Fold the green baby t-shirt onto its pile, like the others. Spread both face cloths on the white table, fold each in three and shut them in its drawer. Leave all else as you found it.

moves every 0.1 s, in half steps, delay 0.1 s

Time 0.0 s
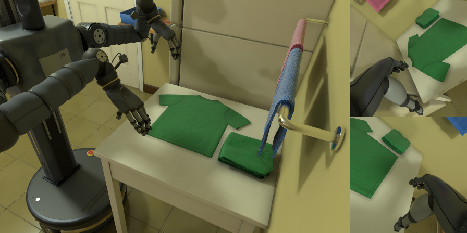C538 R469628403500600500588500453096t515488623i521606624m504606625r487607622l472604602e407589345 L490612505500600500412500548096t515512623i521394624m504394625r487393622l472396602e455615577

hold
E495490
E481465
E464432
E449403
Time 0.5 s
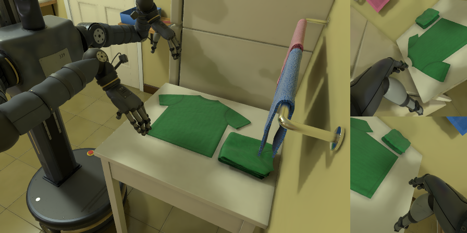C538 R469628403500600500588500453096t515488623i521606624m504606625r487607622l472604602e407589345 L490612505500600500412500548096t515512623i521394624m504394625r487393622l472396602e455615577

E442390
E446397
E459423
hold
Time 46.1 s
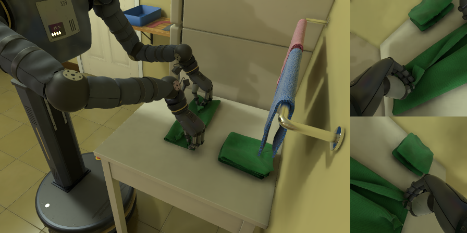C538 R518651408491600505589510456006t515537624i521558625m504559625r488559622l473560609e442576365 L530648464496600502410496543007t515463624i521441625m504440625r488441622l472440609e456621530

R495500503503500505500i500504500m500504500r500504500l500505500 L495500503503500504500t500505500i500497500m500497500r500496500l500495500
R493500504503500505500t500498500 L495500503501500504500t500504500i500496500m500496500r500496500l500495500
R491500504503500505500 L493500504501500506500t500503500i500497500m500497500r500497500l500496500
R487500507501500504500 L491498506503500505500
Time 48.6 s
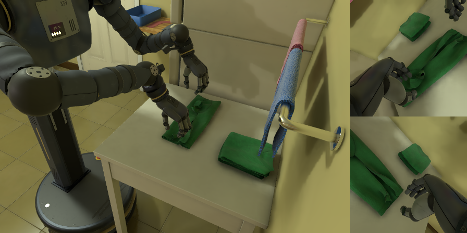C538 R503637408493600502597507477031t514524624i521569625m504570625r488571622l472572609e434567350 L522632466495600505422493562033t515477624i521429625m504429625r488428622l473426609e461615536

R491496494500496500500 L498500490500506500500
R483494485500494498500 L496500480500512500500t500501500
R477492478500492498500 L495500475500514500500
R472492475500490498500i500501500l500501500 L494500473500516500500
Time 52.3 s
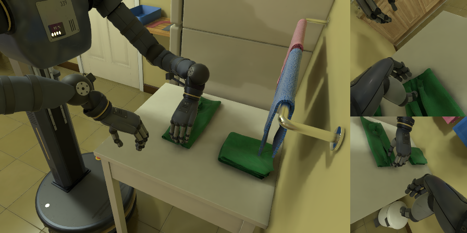C538 R470625377500600500598500520034t515522624i521571625m504571625r488571622l472574609e388553321 L508647412504600506547493588039t515480624i521426625m504426625r488426622l473423609e482610496

Le480516484
Le466526472
Le460528465
Le460524461
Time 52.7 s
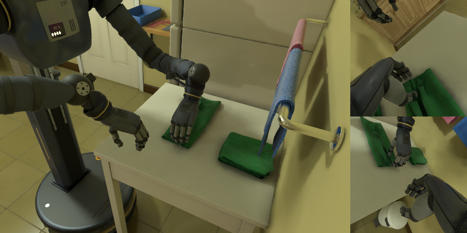C538 R470625377500600500598500520034t515522624i521571625m504571625r488571622l472574609e388553321 L508647412503600506547493588039t515480624i521426625m504426625r488425622l473423609e476614491

Le459520457
Le461518457
hold
Le489504488
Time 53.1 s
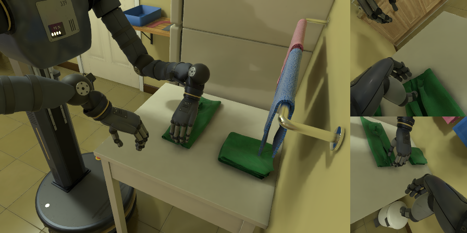C538 R470625377500600500598500520034t515522624i521571625m504571625r488571622l472574609e388553321 L508647412503600506547494588039t515480624i521426625m504426625r488425622l473423609e469618484

hold
hold
hold
L500504498
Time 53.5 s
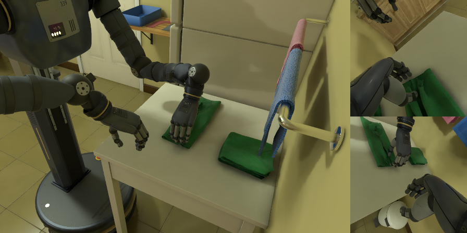C538 R470625377501600500598500520034t515522624i521571625m504571625r488571622l472574609e388553321 L508647412504600506547493588039t515480624i521426625m504426625r488425622l473423609e468618483

L498510498t500501500r500499500e506498511
L498512498e509498516
L500514500e509498513
L498514498e506498511
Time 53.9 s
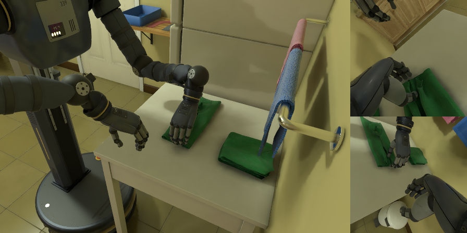C538 R470625377500600500598500520034t515522624i521571625m504571625r488571622l472574609e388553321 L508650412504600506547493588040t515481624i521426625m504426625r488425622l473423609e469618485

L498514498i500499500m500499500l500499500e506498511
L498512498e508498509
L498510500e508498509
hold
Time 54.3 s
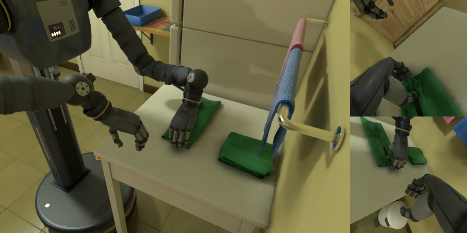C538 R470625377500600500598500520034t515522624i521571625m504571625r488571622l472574609e388553321 L507652412504600506547493588041t515481624i521425625m504425625r488425622l473422609e471617487

L500502500500500500500
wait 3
L500502502
L500504502
L500506500
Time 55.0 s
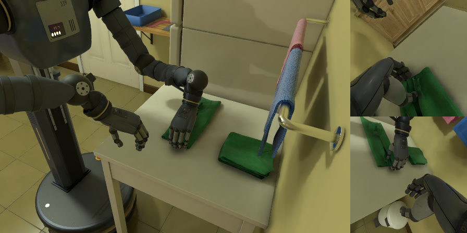C538 R470625377501600500598500520034t515522624i521571625m504571625r488571622l472574609e388553321 L507653412504600506547493588041t515481624i521425625m504425625r488425622l473422609e471617488

hold
L500506502
hold
R500500500
Lr500502500l500503500
L500508502t500495500i500502500m500501500r500506500l500506500
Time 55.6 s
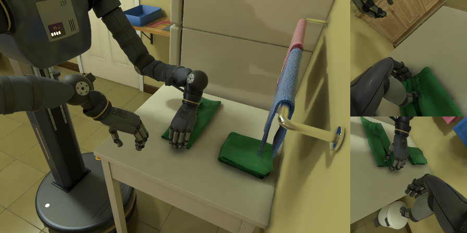C538 R470625377501600500598500520034t515522624i521571625m504571625r488571622l472574609e388553321 L507653411503600505547494588041t515481624i521425625m504425625r488425622l473422609e471617488

Lt501490499i500505500m500503500
L501508504t501484497i500508499m500504499
Lt501482495i500511498m500506498r500503500l500503500
L503506505t500490498i500508499m500505499r500503500l500504500
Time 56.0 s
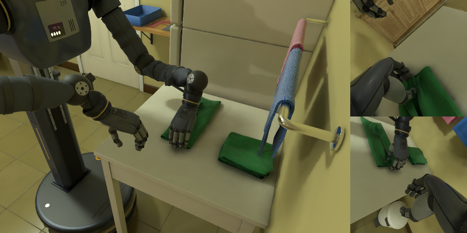C538 R469625377501600500598500520034t515522624i521571625m504571625r488571622l472574609e388553321 L507653411503600505547494588021t516466622i521432624m504429624r488431622l473428609e471617488

Li500505500m500504500r500504500l500504500
L501504504t500501501r500504500l500504500
L501506504t500503501m500502500r500504500l500504500
Lt500504501i500501500m500502500r500504500l500504500
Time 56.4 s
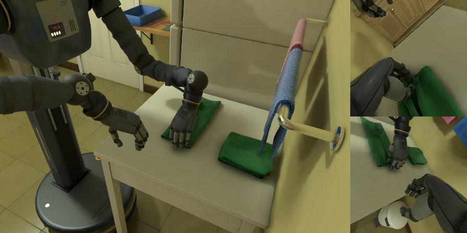C538 R469625377501600500598500520034t515522624i521571625m504571625r488571622l472574609e388553321 L507653412504600505547494588013t516463621i521436624m504433624r488436622l472434610e471618488

L503508504t500505502i500500501m500501501
Lt499505502i500499501
hold
Lt500503501i500498500m500499500r500499500l500499500
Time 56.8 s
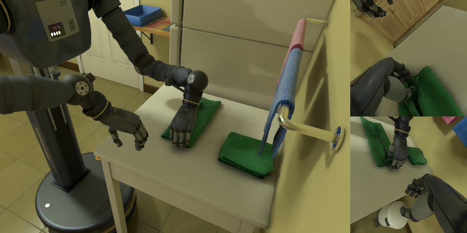C538 R469625377501600500598499520034t515522624i521571625m504571625r488571622l472574609e388553321 L507653412503600505547494588018t515469624i521436625m504434625r488438622l472436610e471617488

L503508505i500499500r500497500l500497500
Lt500503501i500499501m500500501r500496500l500496500
L503508505t500500501i500501501m500502501r500499500l500498500
Lt500494499i500501500m500501500r500502500l500502500
L503510505t501485496i499506499m500504499r500504500l500504500
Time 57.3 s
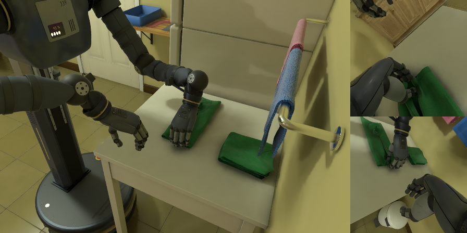C538 R469625377501600500598500520034t515522624i521571625m504571625r488571622l472574609e388553321 L507653412503600505548494588020t515471625i521435625m504435626r488435622l472433610e471617488

Lt501484495i499507498m500504498r500504500l500505500
hold
L503508505t501492497i500506498m500503499r500502500
L503506505t501494498
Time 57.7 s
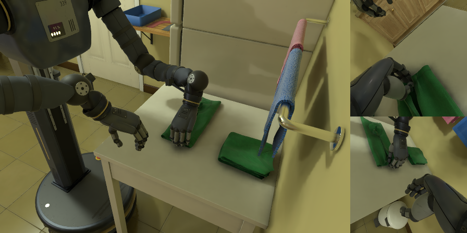C538 R470625377501600500598500520034t515522624i521571625m504571625r488571622l472574609e388553321 L508653412503600505547494588001t516455620i520440624m504439624r488440622l472438610e471617488

L503508505t501494498m500502500
L503508505t501494498i500505499m500502500r500501500l500501500
Lt500494498
Lt500493498i500506499m500502500r500502500l500502500
L501510506i500507498
L502510508t501493497m500502499r500502500l500502500
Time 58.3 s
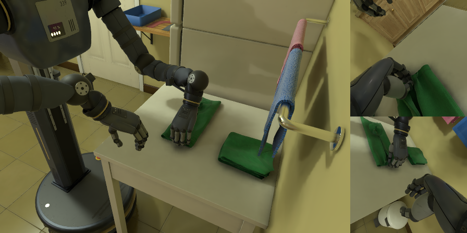C538 R469625377501600500598500520034t515522624i521571625m504571625r488571622l472574609e388553321 L508653412504600505547494588000t516453621i521441624m504442624r488442622l472440610e471617488

Lt501492497i500508498m500502499
L504510507
Lr500501500
L504510507m500502500l501501500
Lr500501500
L502508508i499509498r500501500
Lt501492496m500502499l500501500
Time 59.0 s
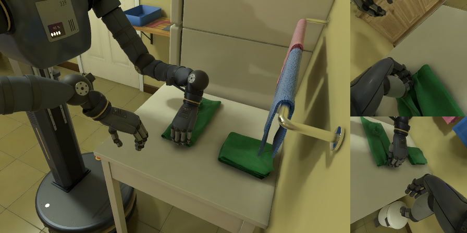C538 R469625377501600500598500520034t515522624i521571625m504571625r488571622l472574609e388553321 L508653413503600505547494588000t516453621i521441624m504443624r488444622l473442610e471617489

Lt501491496r500501500
L503510505i499509497m500502499r500501500l500501500
hold
hold
L503510505
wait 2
L503504505
L503500504e510494508
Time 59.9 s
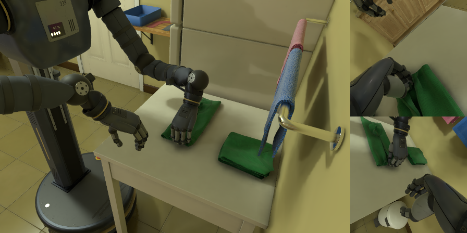C538 R469625377501600500598500520034t515522624i521571625m504571625r488571622l472574609e388553321 L508653413503600505547494588000t515453621i521442625m504444623r488445622l473443610e471617489

L502492502502500500500e516492511
L500486500502500500500e516490509
L498482498r500501500e514490507
L499480496e513490505
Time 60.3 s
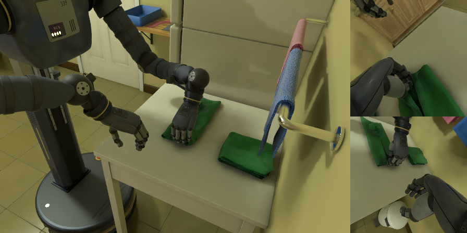C538 R470625377501600500598500520034t515522624i521571625m504571625r488571622l472574609e388553321 L508651413504600507547492588000t515453621i521442625m504444623r488445622l473443610e474615491

L500484498e513492505
L500488500e514492507
L500494500
hold
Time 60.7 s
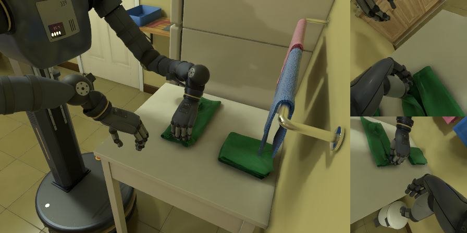C538 R470625377500600500598500520034t515522624i521571625m504571625r488571622l472574609e388553321 L508648413504600507547492588000t515453621i521442625m504444623r488446622l473443610e477614492

hold
hold
L494500491
L491500484
L490500480
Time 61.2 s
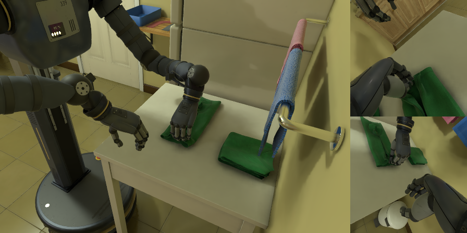C538 R470625377500600500598500520034t515522624i521571625m504571625r488571622l472574609e388553321 L507648412503600507547492588000t515453621i521442625m504444623r488446622l473443610e477614492

L488500480e507494493
L487500478e511490496
L488500480e509492494
L488498480e507494493
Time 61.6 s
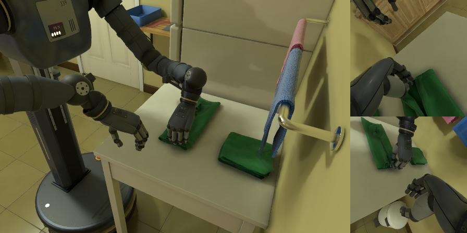C538 R470625377500600500598500520034t515522624i521571625m504571625r488571622l472574609e388553321 L504648407504600507547492588000t515453621i521442625m504444623r488446622l473443610e478613489

L487498478e506492491
L487500478e506492491
L488500480e507494493
L491498484e504496491
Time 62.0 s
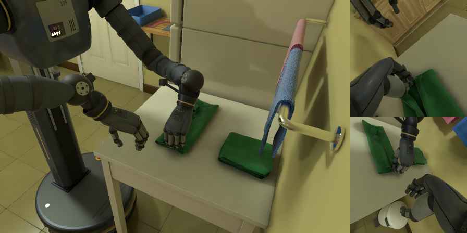C538 R470625377501600500598500520034t515522624i521571625m504571625r488571622l472574609e388553321 L502648402504600507547492588000t515453621i521442625m504444623r488446622l473443610e479611488

L491498486
L491498487
L494498489
L496498493
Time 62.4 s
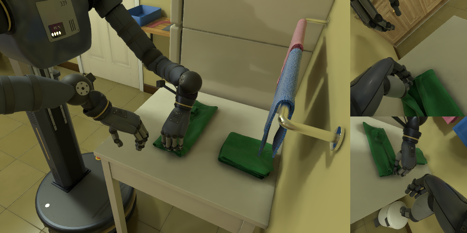C538 R470625377501600500598500520034t515522624i521571625m504571625r488571622l472574609e388553321 L500648399503600507547492588000t515453621i521442625m504444623r488446622l473443610e479611486

L497498496
L500490500
L501480504
L504468507
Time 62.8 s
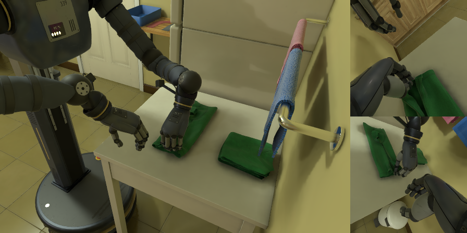C538 R470625377500600500598500520034t515522624i521571625m504571625r488571622l472574609e388553321 L500646399504600507547492588000t515453621i521442625m504444623r488446622l473443610e479610485

L506460511
L509454514e523482514
L509456516e531476520
L510462518e526478517
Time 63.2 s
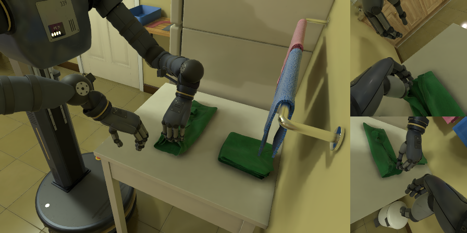C538 R470625377500600500598500520034t515522624i521571625m504571625r488571622l472574609e388553321 L502636402504600507547492588000t515453621i521442625m504444623r488446622l473443610e484607488

L510466520502498500500
L513468522
L511470524502500500500
L514474528
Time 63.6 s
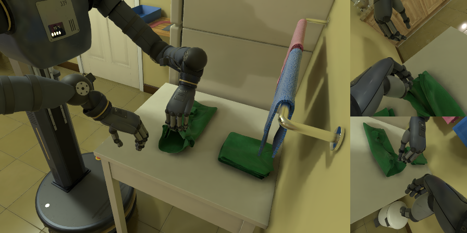C538 R470625377501600500598500520034t515522624i521571625m504571625r488571622l472574609e388553321 L504629407504600508547491588000t515453621i521442625m504444623r488446622l473443610e488604491

L514476528504500499500
L514480530
L516482527502500500500
L516486527
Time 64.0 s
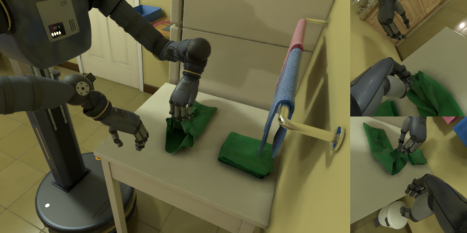C538 R470625377500600500598500520034t515522624i521571625m504571625r488571622l472574609e388553321 L507624413505599510547489588000t515453621i521442625m504444623r488446622l473443610e490602495

L514488528502500500500
L513490526504500499500
L513490526
L513490524502500498500
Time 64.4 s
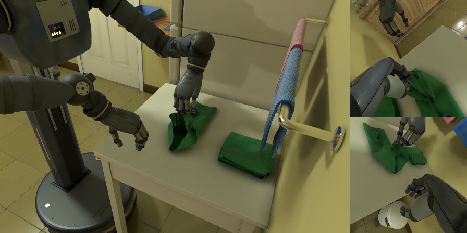C538 R470625377500600500598500520034t515522624i521571625m504571625r488571622l472574609e388553321 L510622418505599511547487588000t515453621i521442625m504444623r488446622l473443610e491601498

L513492524
L513494524502500500500
L511496522
L510498520
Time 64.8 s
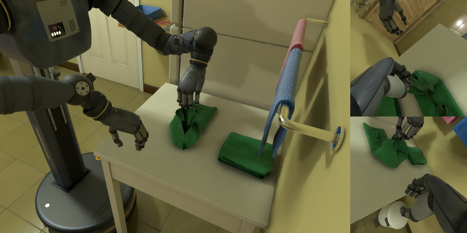C538 R470625377500600500598500520034t515522624i521571625m504571625r488571622l472574609e388553321 L513621424506599512547486587000t515453621i521442625m504444623r488446622l473443610e492599502

L510498518502500500500
L506498511
hold
hold
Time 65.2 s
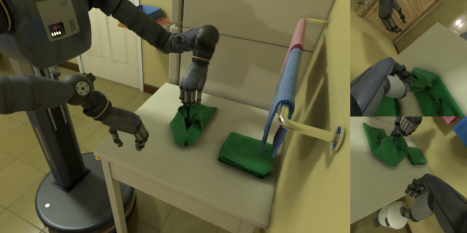C538 R470625377500600500598500520034t515522624i521571625m504571625r488571622l472574609e388553321 L515620426506599513547485587000t515453621i521442625m504444623r488446622l473443610e492599504

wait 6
L494500493
L491502486498500500500
L490502482
L488504480498500500500
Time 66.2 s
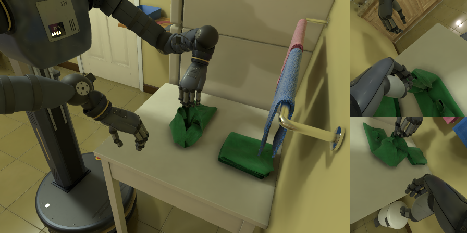C538 R470625377500600500598500520034t515522624i521571625m504571625r488571622l472574609e388553321 L513621424506599512547486587000t515453621i521442625m504444623r488446622l473443610e492599502

L487504478
L487506476498500500500
L487506474
L484508473498502500500
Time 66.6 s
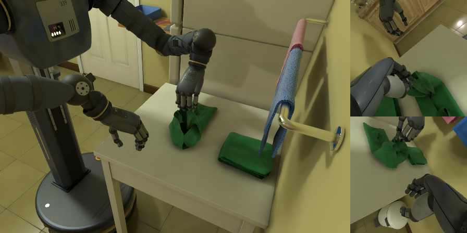C538 R470625377500600500598500520034t515522624i521571625m504571625r488571622l472574609e388553321 L511622419506599511547487588000t515453621i521442625m504444623r488446622l473443610e491600499

L484510473496502501500
L484512473
L484514473498500500500
L484514473496500501500
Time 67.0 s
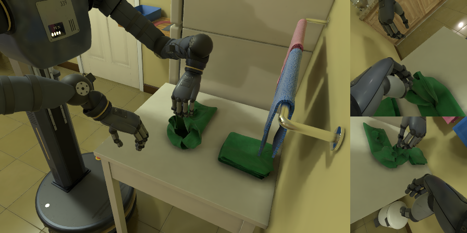C538 R470625377500600500598500520034t515522624i521571625m504571625r488571622l472574609e388553321 L507624413505599510548489587000t515453621i521442625m504444623r488446622l473443610e490602495

L486518472
L486522470498500500500
L484524471498500500500
L487528474498500500500
